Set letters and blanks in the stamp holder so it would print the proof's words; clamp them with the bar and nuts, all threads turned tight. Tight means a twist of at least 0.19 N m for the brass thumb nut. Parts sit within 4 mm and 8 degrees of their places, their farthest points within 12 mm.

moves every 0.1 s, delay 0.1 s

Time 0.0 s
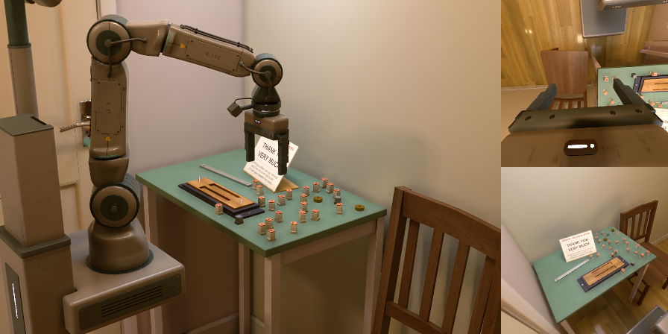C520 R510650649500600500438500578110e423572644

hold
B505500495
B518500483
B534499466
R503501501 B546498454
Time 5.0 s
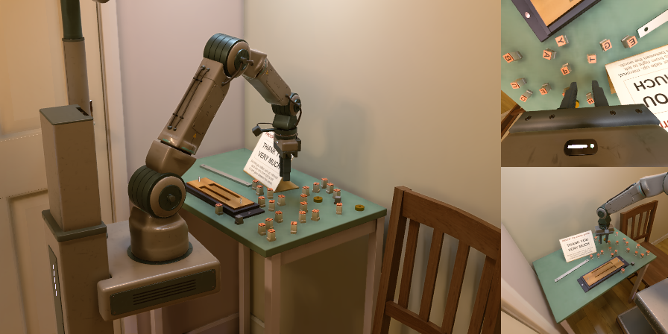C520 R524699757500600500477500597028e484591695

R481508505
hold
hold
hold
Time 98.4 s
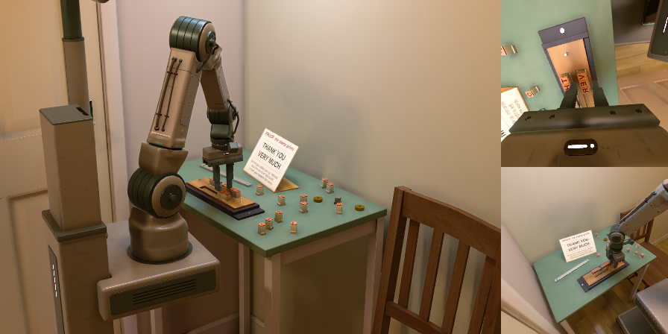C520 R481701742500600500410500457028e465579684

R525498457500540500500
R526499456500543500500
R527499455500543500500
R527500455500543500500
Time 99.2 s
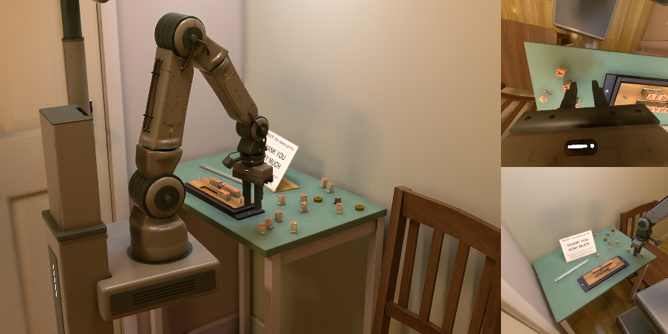C520 R503701705500600501430500572028e459574668

R515506476500524500500
R509505485500514500500
R503503493
R500501499499501500500
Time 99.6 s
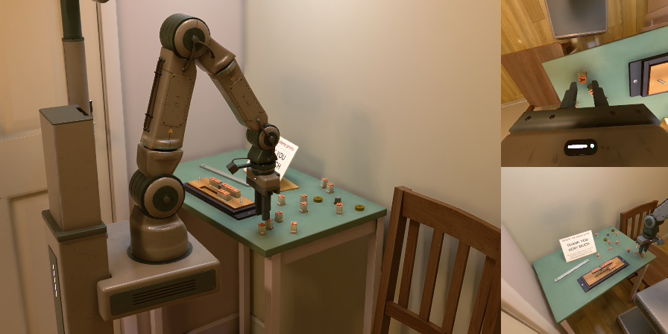C520 R509703696500600500455500589028e462574667

hold
hold
hold
R501505499500499500500
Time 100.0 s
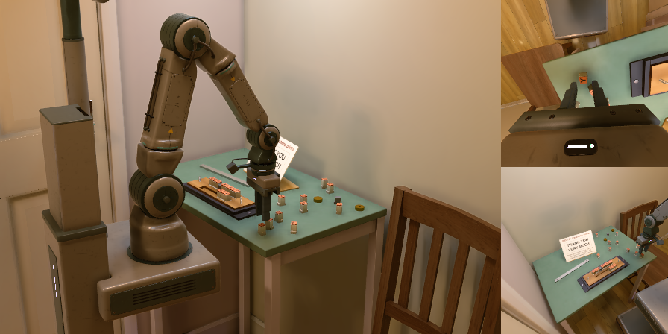C520 R508703696500600500456500590028e462574667

R501511499500498500500
R501515499
R501516499
R500513499
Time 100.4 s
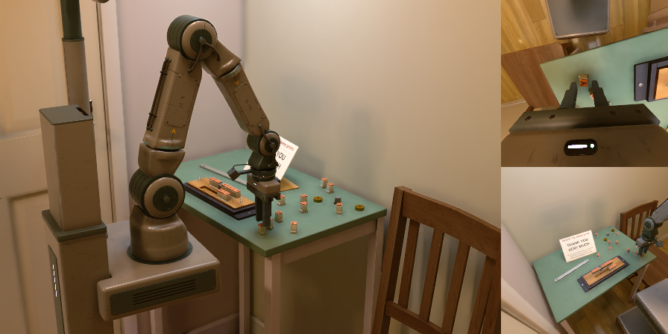C520 R509708695500600500454500589028e466576669

R500509500
hold
hold
R500500500
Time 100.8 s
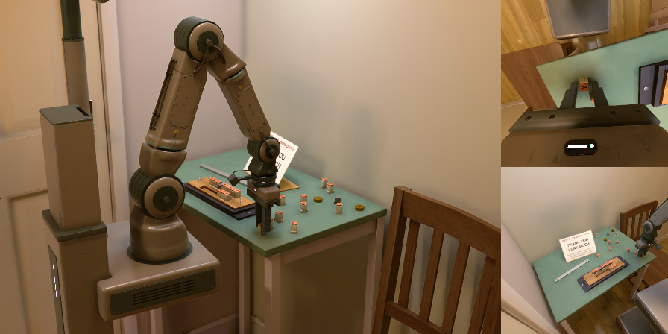C520 R509711695500600500454500589028e469577671

hold
R500500500500499500484
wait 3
R500499500
R500492500
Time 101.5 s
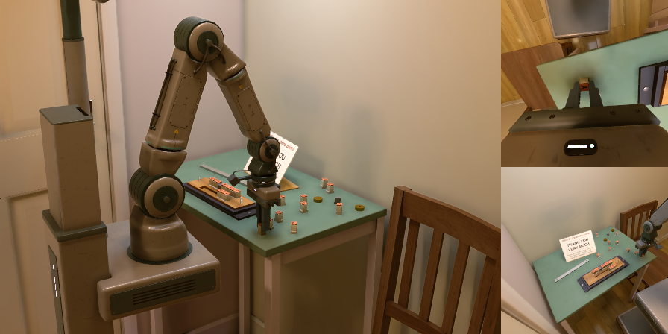C520 R509711695500600500453500588015e469577671

R500484500
R500476500
R499474501
R496481506500495500500
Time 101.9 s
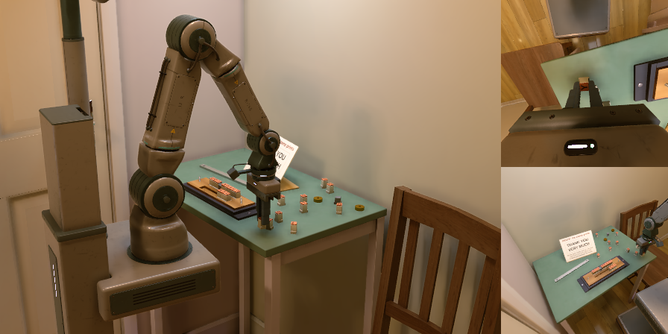C520 R509705695500600500453500588015e464575668

R492490514500488500500
R487494524500479500500
R481495531500473500500
R477496537500468500500
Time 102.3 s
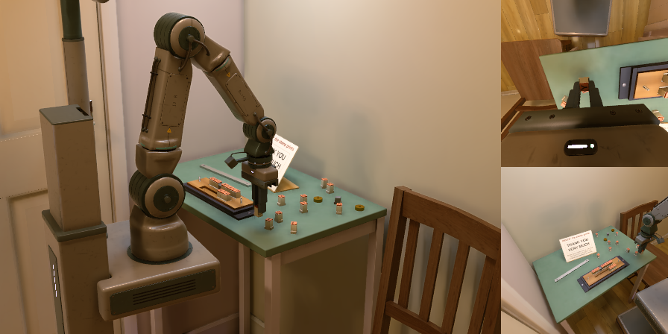C520 R505699701500600500439500579015e458574667

R476497540501466500500
R475498541501465501500
R475499541500464501500
R476500541500464500500
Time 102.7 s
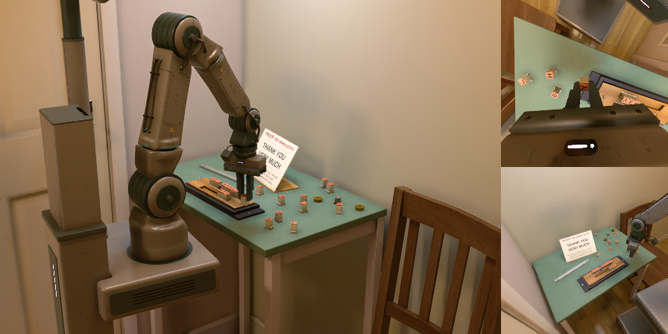C520 R495698718500600500408500540015e457574670

R476500541500465500500
R475500540500465500500
R475501540500465500500
R477501539501467500500
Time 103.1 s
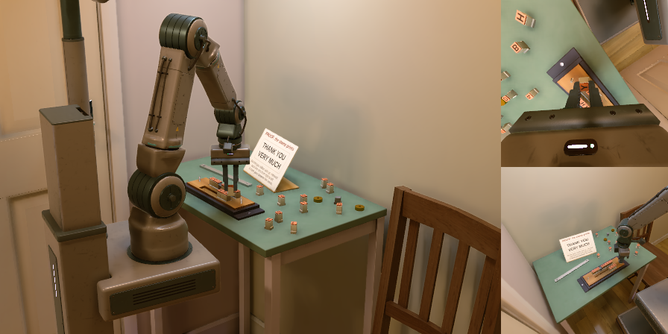C520 R484698735500600500401500487015e460576678

R480501535501470500500
R484501526500477500500
R489501518500484500500
R494501509500492501500
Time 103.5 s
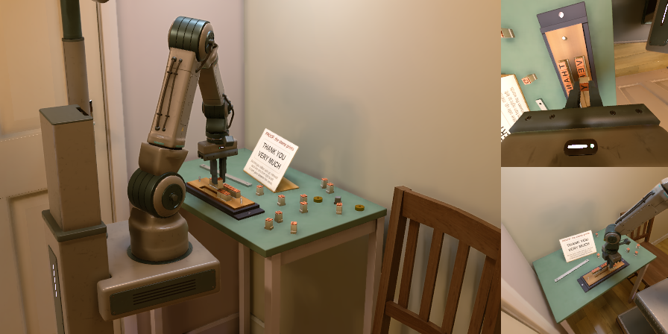C520 R475698750500600500416500446015e464579686

hold
hold
hold
hold
R501505499500499500500
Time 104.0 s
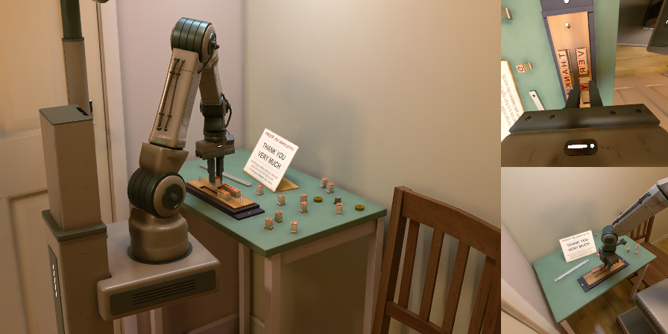C520 R473698753499600500420500440015e465580688

R501510499
R501513499500499499500
R500513500
R500512500
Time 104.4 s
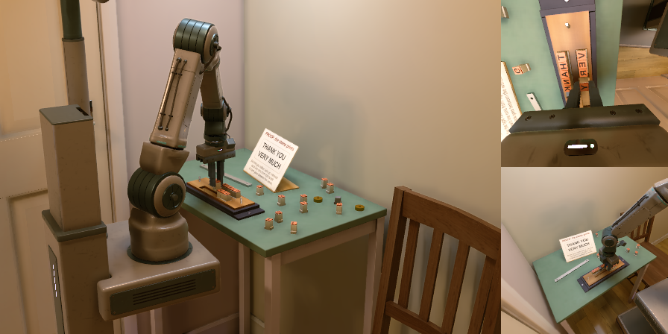C520 R474702752500600500420500439015e466581690

R501510499
R501507498
R501504498
R501503499
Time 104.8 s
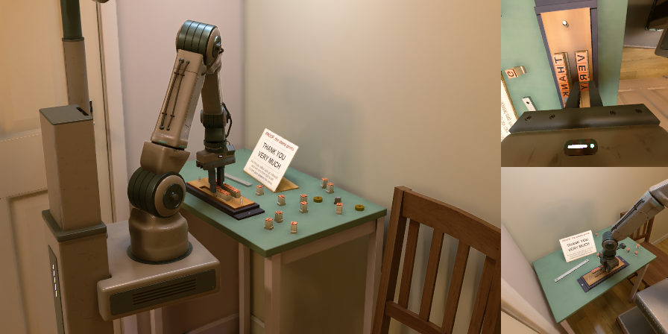C520 R474706752500600500421500439015e468582692

hold
R500501499
R500500499
hold
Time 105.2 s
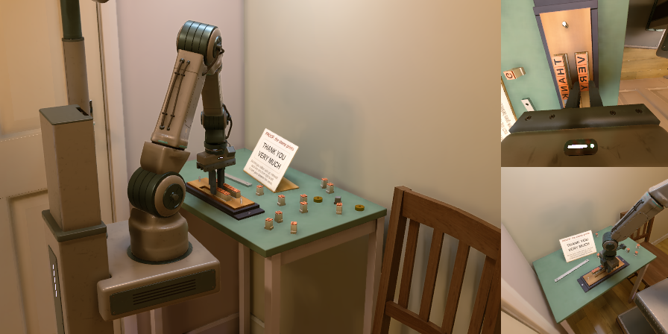C520 R474707752500600500421500439015e468583692

hold
R500500499500500500513
hold
hold
hold
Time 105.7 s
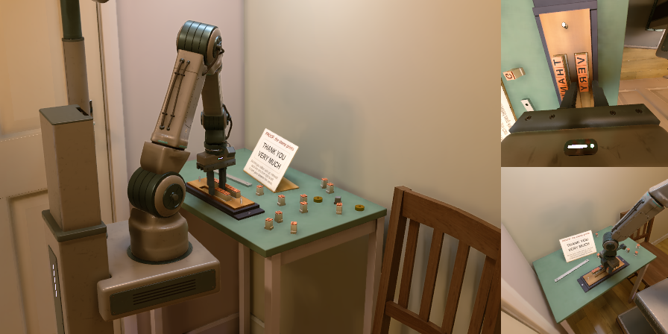C520 R474707751500600500421500439028e468583692

R500494500
R500484500
R504482500500501500500
R512489500500504500500
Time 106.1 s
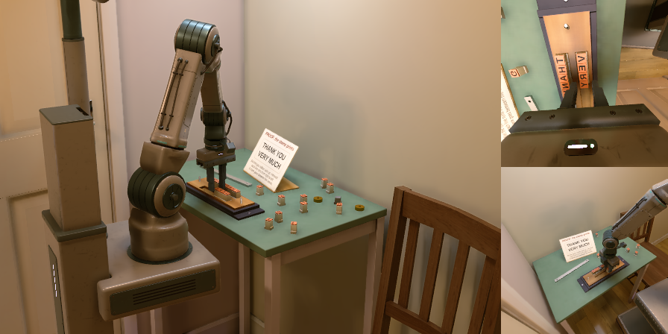C520 R474703751500600500421501439028e467581690

R523495500500507501500
R534497499500510501500
R542498498500512500500
R548498498500514499500
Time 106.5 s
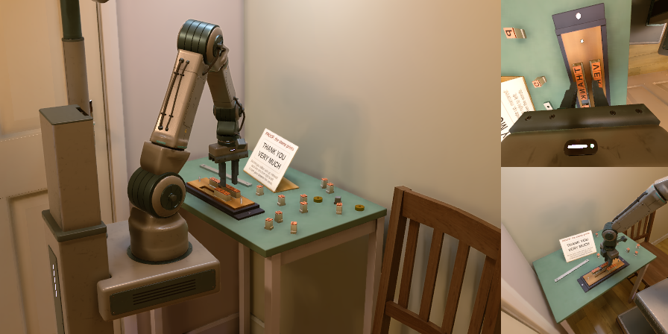C520 R486701751500600500414500449028e469581688

R550498498500515500500
R550498498500515500500
R550499498500515500500
R550499499500515499500
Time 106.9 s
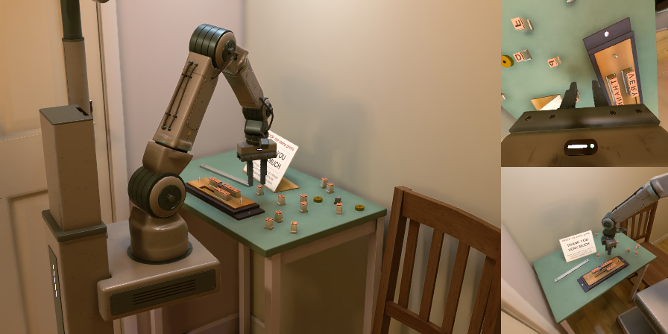C520 R507700750500600500405500469028e477584689

R550499498500514499500
R551500498500515500500
R551501498500515500500
R550502498500515500500
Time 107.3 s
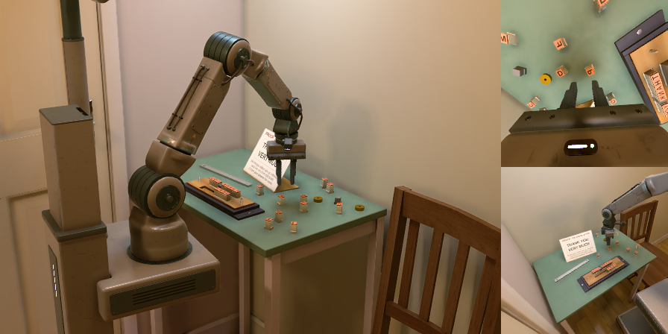C520 R529700750500600500400500491028e486589690

R549502499500515499500
R550502499500514499500
R549503498500514499500
R545504498501513500500
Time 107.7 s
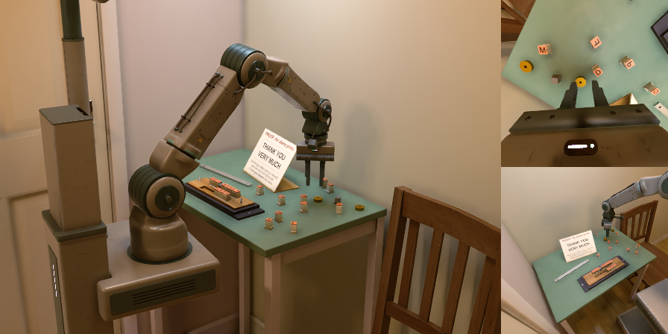C520 R551701749500600500401500513028e496597693

R537504499501511500500
R528504499500508499500
R517504500500505499500
hold
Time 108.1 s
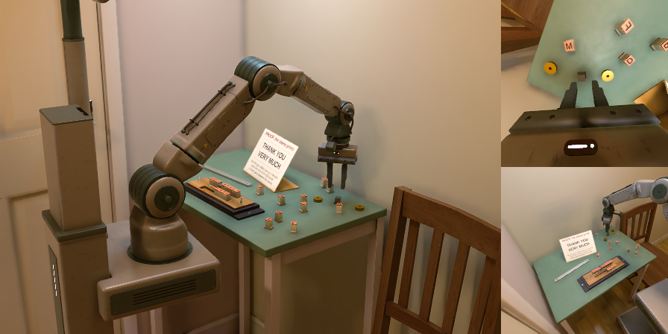C520 R565703748500600500404500528028e504606696

R501500500
hold
hold
hold
R500506499
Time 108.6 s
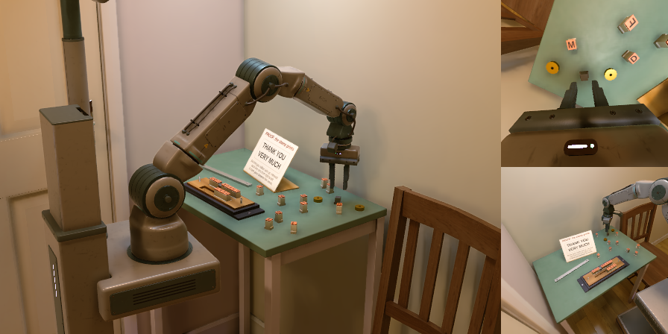C520 R566703749500600500404500529028e505607696

R500512498
R500516498
R500516499
R500513500
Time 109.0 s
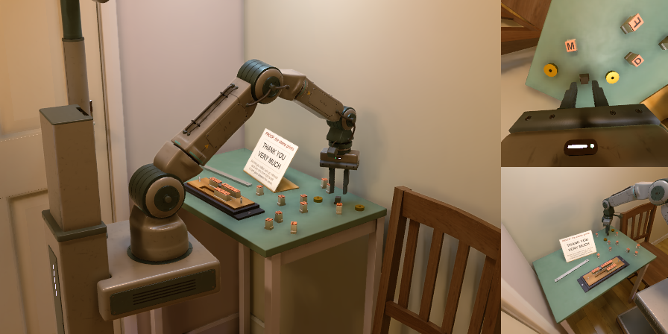C520 R566708748500600500404500529028e506609696

R500509500
R500505500
hold
hold
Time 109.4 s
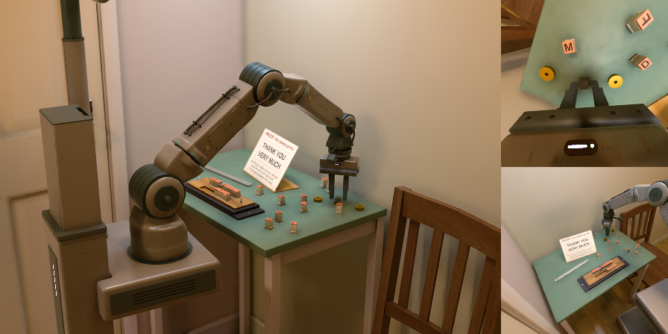C520 R566712748500600500404500529028e507610697

hold
R500500500500500500484
hold
hold
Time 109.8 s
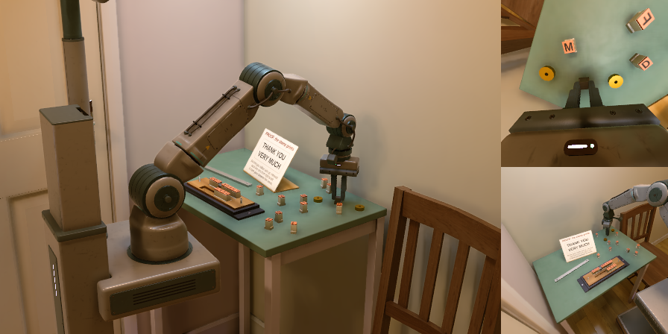C520 R566712748500600500404500529015e507610697

hold
R499495500
R499488500
R500479500
R500474500
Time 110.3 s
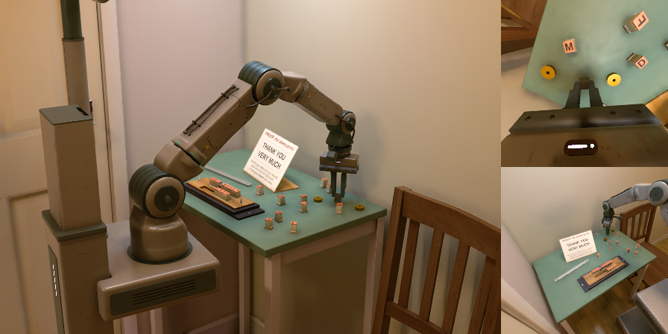C520 R566709748500600500404500529015e506609697

R496476500500499500500
R488485501500496500500
R476492502500493500500
R465495503499490501500
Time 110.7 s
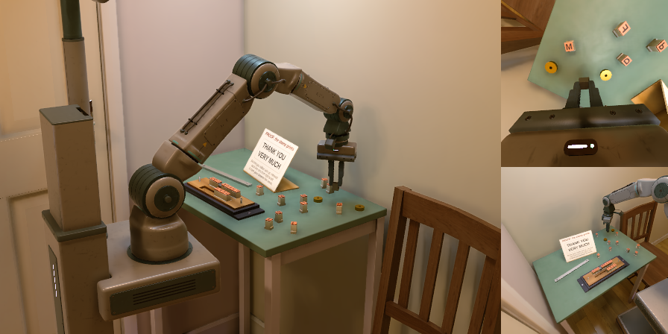C520 R563700748500600500403500525015e503605695

R456496503499488500500
R451497503500487500500
R448497504500486500500
R448497504500485501500
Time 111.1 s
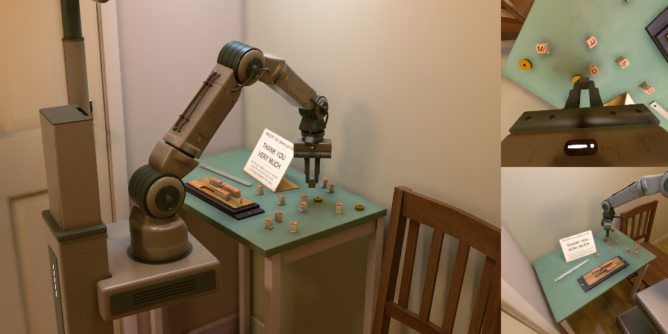C520 R543699750501600500400501507015e494596693

R448498504500485501500
R449499504500486501500
R448499504500486500500
R448500504500485500500
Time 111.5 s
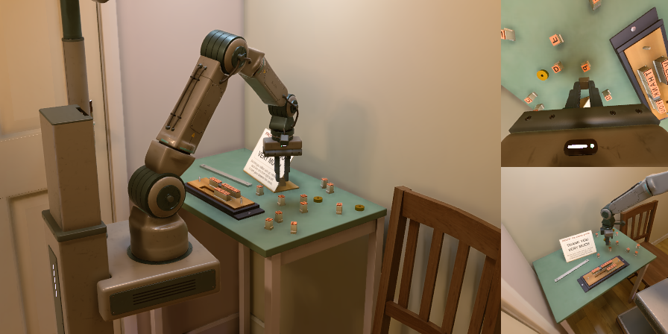C520 R518698752500600500402500482015e481587690

R448500504500485500500
R449501504500485501500
R449501504500486501500
R449500504499486500500
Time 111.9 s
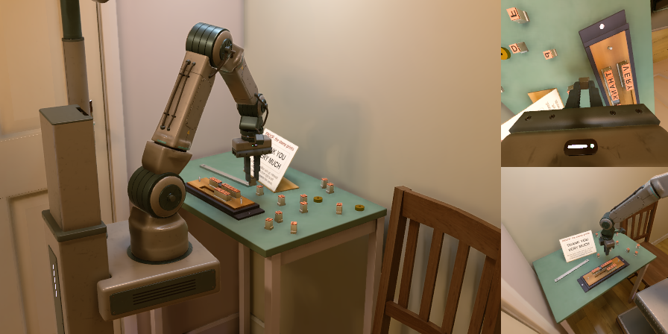C520 R498698753500600500407500463015e475584689

R450500505499486500500
R453501505500487500500
R462501503500489501500
R472501501500492501500
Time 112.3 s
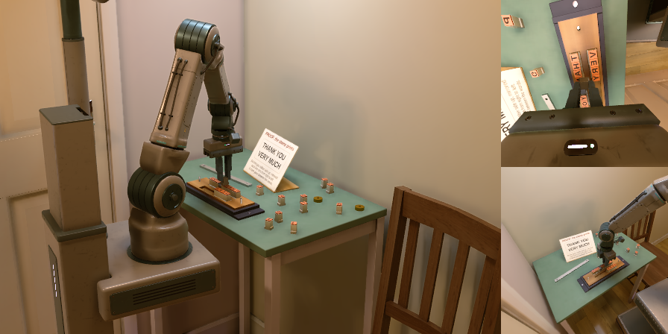C520 R477698755500600500416500445015e467581689

R483501501500495500500
hold
hold
R501500500
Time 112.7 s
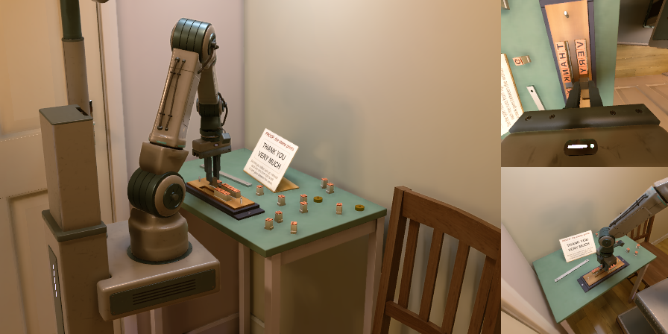C520 R471699756500600500420500440015e465581690

hold
R500502500
R501507499500499500500
R501512499
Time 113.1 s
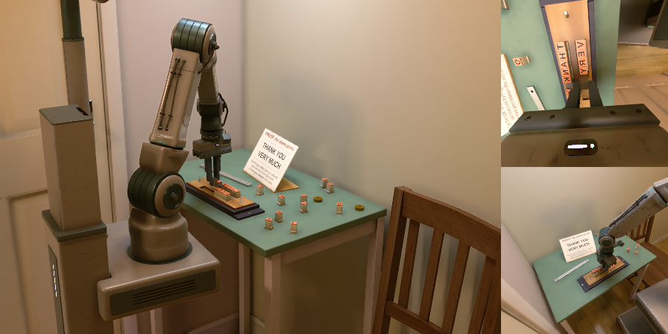C520 R471699756500600500420500440015e465581690

R501514500
R500513500
R500510499
R501508498
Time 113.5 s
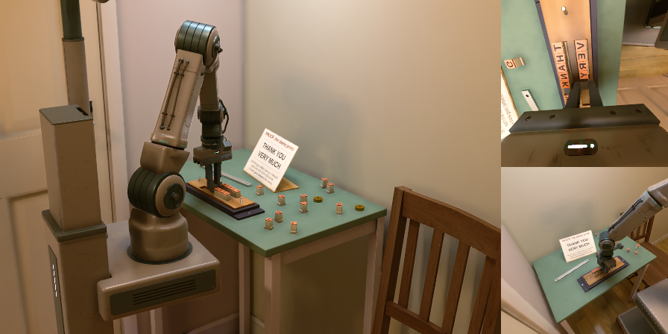C520 R471705755500600500420500440015e467583693

R501506499
R501504499
hold
R500501499
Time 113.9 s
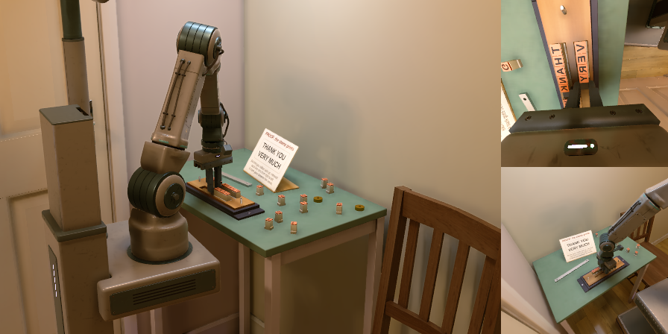C520 R472707755500600500420500439015e468584695

hold
R500500499
hold
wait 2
R500500500500500500513
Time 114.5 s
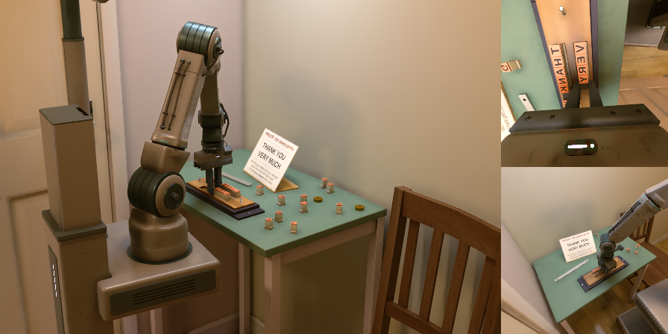C520 R472707755500600500420500440015e468584695

hold
hold
hold
R500498500
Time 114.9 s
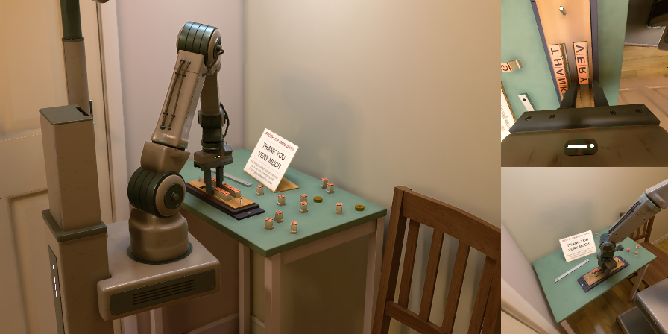C520 R472707755500600500420500440028e468584695

R500489500
R501481499500501500500
R508484497500506500500
R518492495500513500500
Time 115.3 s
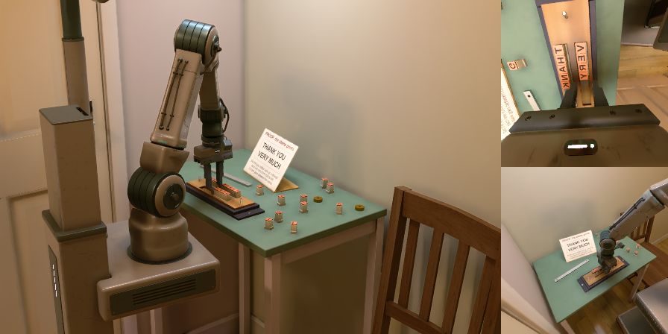C520 R472702755500600500419500441028e466582692

R530497493500522500500
R539498490500529500500
R546498487501534500500
R549498486501538500500
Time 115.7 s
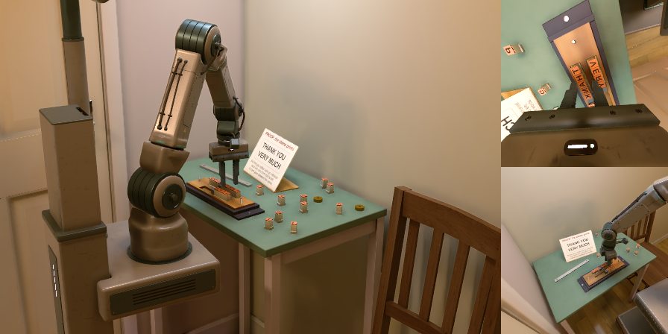C520 R486701751500600500404500472028e468581689

R551498486500539500500
R552498487500539500500
R551499487500538500500
R551499486500538500500
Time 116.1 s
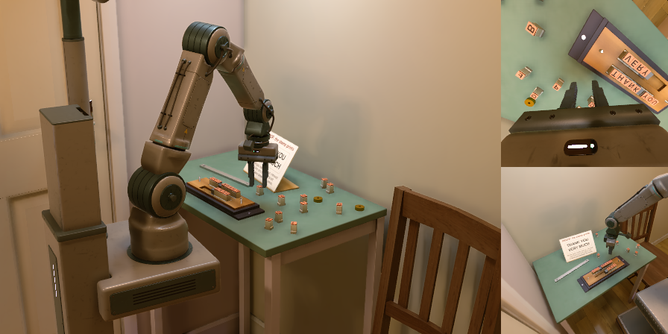C520 R508700745500600500405500530028e473582688

R551500486500539500500
R551500486500539500500
R551501486500538500500
R552502487500538499500
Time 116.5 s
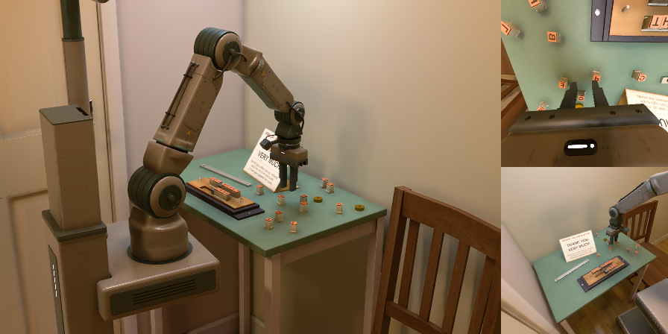C520 R531700739499600500437499578028e480586689

R551502487500539499500
R551502486500538499500
R548503487500536500500
R543504489500532500500
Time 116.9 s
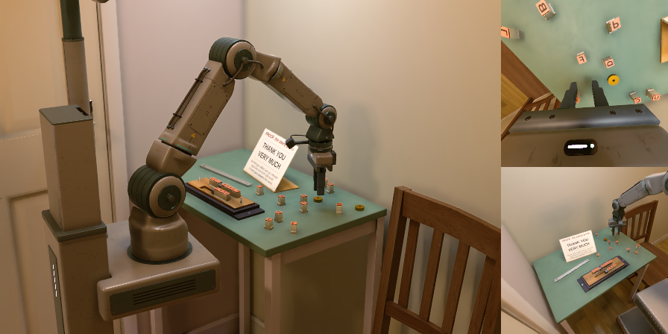C520 R553701733500600500489500599028e489592693

R533505492500525499500
R523504494500517499500
R511502496500509500500
R503501498
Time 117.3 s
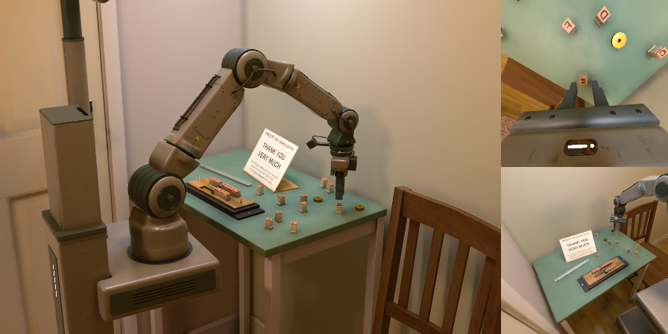C520 R566703730500600500523500597028e496599696

R500500500
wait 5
R499500500
hold
hold
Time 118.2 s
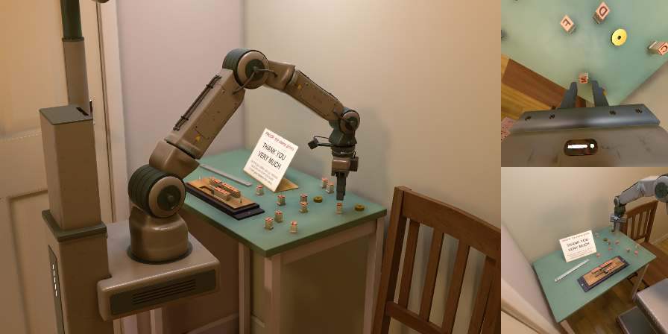C520 R566703730500600500524500597028e497600696

hold
R501505500500499500500
R501512499500498500500
R501517499500498500500
R500517499
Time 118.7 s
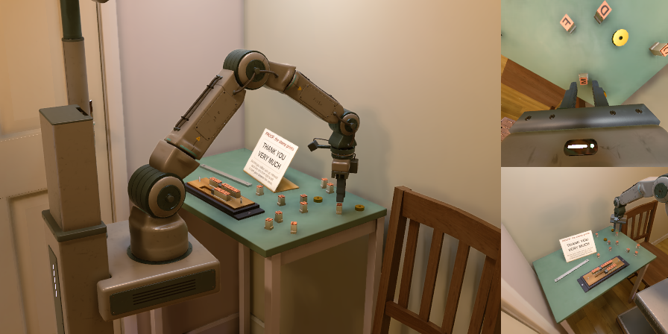C520 R566706730500600500522500598028e498601696

R500514500
R500509500
R500504500
hold
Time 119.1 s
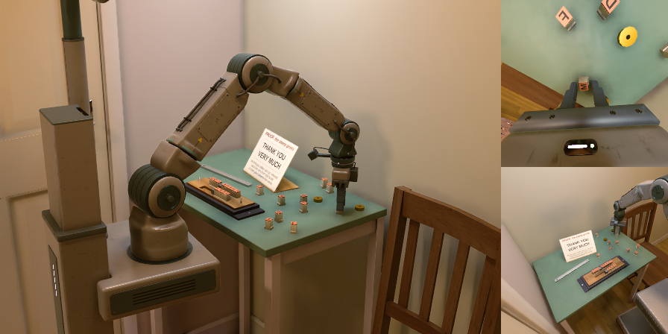C520 R566712730500600500521500598028e500603698

hold
R500500500500500500484
hold
hold
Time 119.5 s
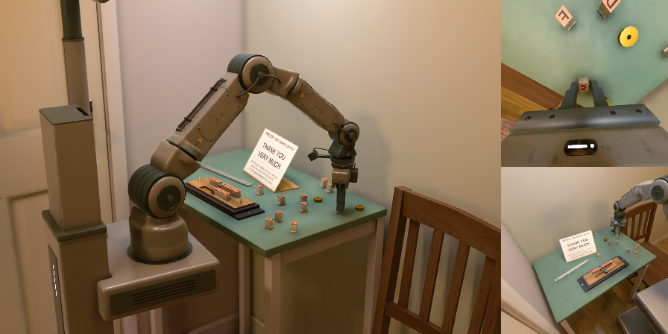C520 R566712730500600500521500598015e500603698

hold
R500499500
R500492500
R500484500
R500476499
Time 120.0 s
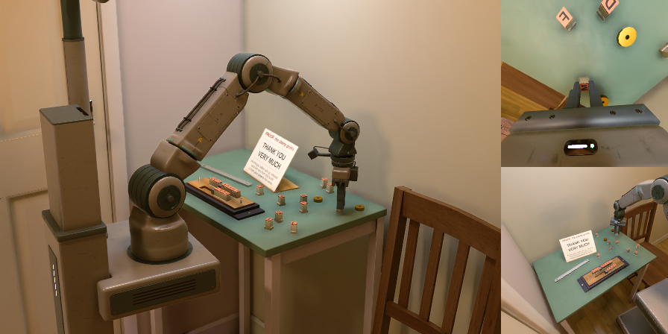C520 R566710730500600500521500598015e499603697

R498474500500499500500
R491480503500494500500
R482489506500487500500
R470494509500478500500
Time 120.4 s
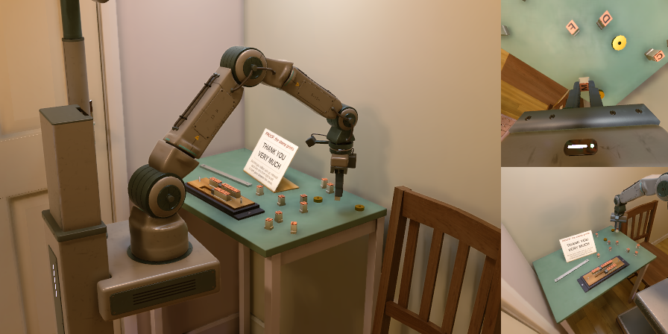C520 R563701730500600500515500599015e495598695

R460495512500471500500
R452495514500466500500
R448497515500463500500
R447497516500462500500
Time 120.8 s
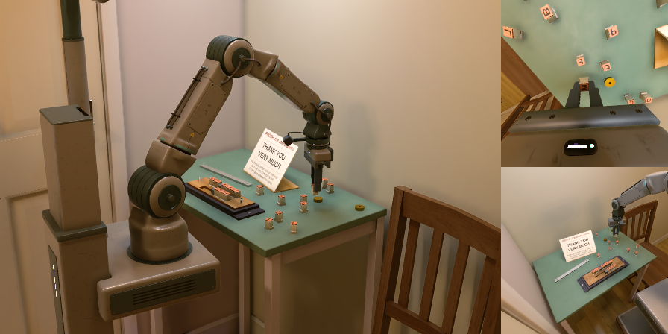C520 R545699736501600500470500596015e487591692

R447498516500462500500
R447499516499462501500
R447499516499462501500
R447499516500462501500
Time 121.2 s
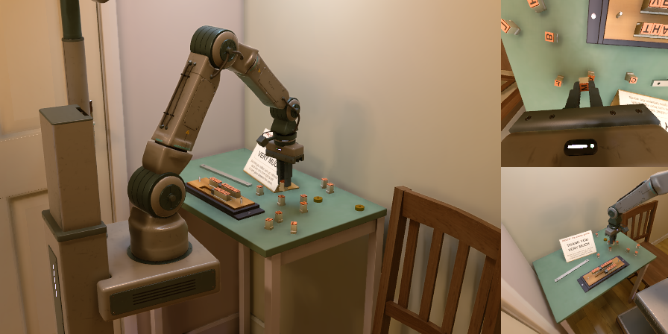C520 R522698743500600500423500564015e478585689

R447500516500462500500
R448501516500462500500
R447501516500462501500
R448500515500463501500
